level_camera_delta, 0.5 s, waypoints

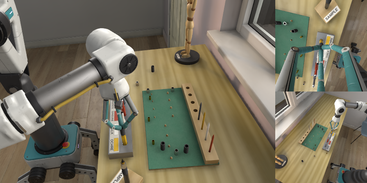R -96 539 461, 0 100 0, -96 0 27, 3, tips 0 -9 199, 8 4 199, -6 3 199. Base. Camera 1411, -5 65 76, 100 8 0

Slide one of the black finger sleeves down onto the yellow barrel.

R501514500500501501501t500499500i500501500m499501500 B500500500
